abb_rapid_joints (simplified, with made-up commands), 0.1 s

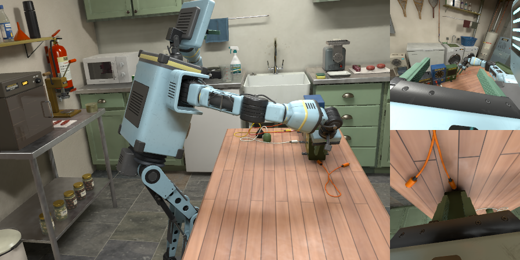R joints 97 75 -87 59 124 -74 -88, 490 -586 69, 22 45 -86, -89 45 0, 29. L joints 104 18 -14 136 -104 85 33, 330 46 565, 41 -91 -7, -91 -41 -9, 110. Torso joints 435. Base. Camera -562 -1629 682, 39 87 -32, 90 -43 -8
T_ROB_R: MoveAbsJ [97.1,75.2,-87.2,59.2,124.3,-73.5,-87.8], v10, fine, tool0;
T_ROB_R: g_MoveTo 29.2;
T_ROB_L: MoveAbsJ [103.8,18.4,-13.6,135.6,-104.2,85.2,32.9], v10, fine, tool0;
T_ROB_L: g_MoveTo 110.0;
Set_torso [434.8];
Set_base [0.0,0.0,0.0];

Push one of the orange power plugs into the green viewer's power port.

T_ROB_R: MoveAbsJ [97.0,72.9,-86.9,55.2,124.2,-75.3,-91.1], v200, fine, tool0;
Set_base [0.0,0.1,0.0];
